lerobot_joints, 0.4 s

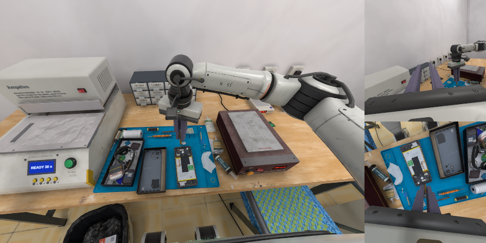R joints 87 17 -83 93 -92 96 -78, 443 -26 94, 0 0 -100, 44 90 0, 9. L joints 57 129 -70 126 30 47 -114, 377 345 355, 73 -68 1, -68 -73 0, 24. Torso joints 258. Base. Head -5 46. Camera 150 -7 479, 69 -6 -72, -9 -100 0
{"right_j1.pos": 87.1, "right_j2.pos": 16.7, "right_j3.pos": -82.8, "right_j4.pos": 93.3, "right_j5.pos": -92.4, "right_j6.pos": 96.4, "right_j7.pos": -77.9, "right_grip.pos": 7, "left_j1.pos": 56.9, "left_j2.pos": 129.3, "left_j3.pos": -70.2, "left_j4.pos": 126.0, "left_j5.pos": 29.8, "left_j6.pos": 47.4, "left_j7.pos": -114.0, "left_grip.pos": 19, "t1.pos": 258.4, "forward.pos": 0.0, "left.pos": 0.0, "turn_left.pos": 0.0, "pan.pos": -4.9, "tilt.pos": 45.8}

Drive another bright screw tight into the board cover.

{"right_j1.pos": 87.2, "right_j2.pos": 16.7, "right_j3.pos": -83.4, "right_j4.pos": 93.2, "right_j5.pos": -92.3, "right_j6.pos": 95.9, "right_j7.pos": -113.2, "right_grip.pos": 0, "left_j1.pos": 56.9, "left_j2.pos": 129.3, "left_j3.pos": -70.2, "left_j4.pos": 126.0, "left_j5.pos": 29.8, "left_j6.pos": 47.4, "left_j7.pos": -114.0, "left_grip.pos": 19, "t1.pos": 258.4, "forward.pos": 0.0, "left.pos": 0.0, "turn_left.pos": 0.0, "pan.pos": -4.9, "tilt.pos": 45.7}
